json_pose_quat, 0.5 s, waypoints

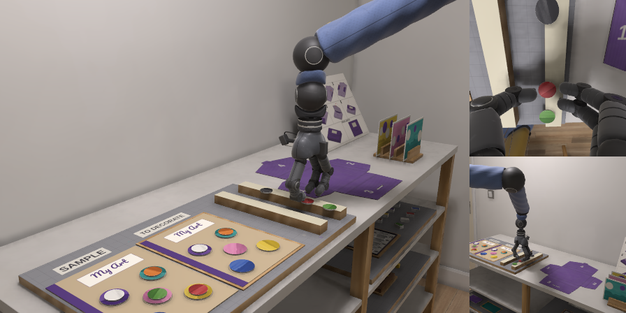R 396 -821 59, -2 -2 -100, -63 -78 3, 35, tips 0 -30 159, 15 28 160, -15 28 160. Base. Camera 544 316 495, 4 -96 -28, -100 -4 0
{"arm": {"position": [0.396, -0.821, 0.059], "rotation": [0.012, 0.942, -0.334, -0.006], "gripper": 0.035, "thumb": [0.000, -0.030, 0.159], "index": [0.015, 0.028, 0.160], "middle": [-0.015, 0.028, 0.160]}, "base": [0.000, 0.000, 0.000]}

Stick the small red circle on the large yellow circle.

{"arm": {"position": [0.397, -0.821, 0.045], "index": [0.015, 0.028, 0.161]}}
